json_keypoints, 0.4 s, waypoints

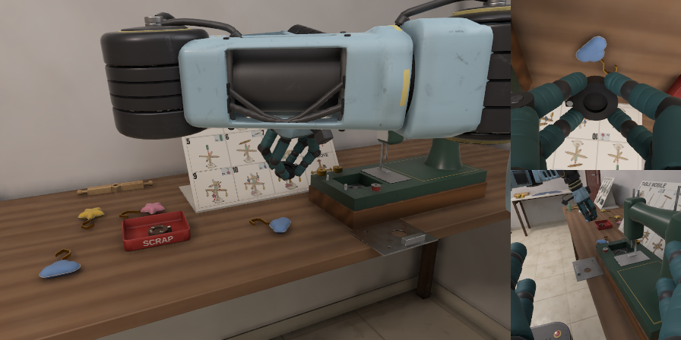R 369 -336 265, 19 98 -7, 98 -20 -9, 112, tips 19 -66 131, 19 66 131, -19 66 131, -19 -66 131. L 450 245 155, 34 1 -94, -15 99 -4, 13, tips 19 15 130, 19 -15 130, -19 -19 131, -19 19 131. Camera -162 516 370, 90 -31 -31, -33 -94 -2
{"right": {"points": [345.9, -453.6, 273.9, 304.5, -323.1, 271.1, 433.1, -349.0, 259.6], "thumb": [18.6, -65.8, 131.2], "index": [18.6, 65.7, 131.2], "middle": [-18.6, 65.7, 131.2], "ring": [-18.6, -65.7, 131.2]}, "left": {"points": [409.3, 243.7, 268.4, 447.0, 261.7, 154.7, 452.2, 228.8, 156.0], "thumb": [18.9, 14.5, 129.8], "index": [18.6, -15.1, 130.0], "middle": [-18.6, -19.0, 130.8], "ring": [-18.6, 18.8, 130.6]}}

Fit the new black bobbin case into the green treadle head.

{"right": {"points": [345.9, -453.7, 273.7, 304.5, -323.2, 271.0, 433.1, -349.1, 259.6]}, "left": {"points": [425.7, 152.3, 263.3, 482.0, 149.0, 156.9, 471.3, 132.0, 153.8], "thumb": [18.2, 10.2, 128.2], "index": [18.6, -7.0, 127.3], "middle": [-18.6, -8.1, 126.9], "ring": [-18.6, 8.3, 127.0]}}
